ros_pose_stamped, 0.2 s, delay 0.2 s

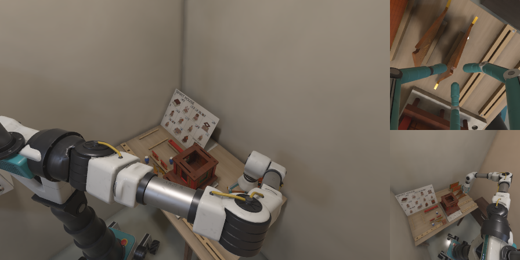R 299 -651 158, 0 0 -100, -86 52 0, 31, tips 0 -22 199, 19 11 200, -19 11 200. Base. Camera -206 -522 1037, 70 16 -69, 29 -96 7
pose: {position: {x: 0.2989, y: -0.6511, z: 0.1575}, orientation: {x: 0.492, y: -0.871, z: -0.001, w: 0.001}}
gripper: {position: 0.0315}
thumb: {thumb_x: 0.0000, thumb_y: -0.0223, thumb_z: 0.1993}
index: {index_x: 0.0190, index_y: 0.0113, index_z: 0.1995}
middle: {middle_x: -0.0189, middle_y: 0.0111, middle_z: 0.1997}
base: {forward: 0.0000, left: 0.0000, turn_left: 0.000}

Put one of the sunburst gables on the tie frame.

pose: {position: {x: 0.2990, y: -0.6495, z: 0.1386}, orientation: {x: 0.492, y: -0.871, z: 0.000, w: 0.001}}
gripper: {position: 0.0318}
thumb: {thumb_x: 0.0000, thumb_y: -0.0224, thumb_z: 0.1999}
index: {index_x: 0.0193, index_y: 0.0114, index_z: 0.1996}
middle: {middle_x: -0.0192, middle_y: 0.0114, middle_z: 0.1998}
base: {forward: 0.0000, left: -0.0001, turn_left: 0.000}
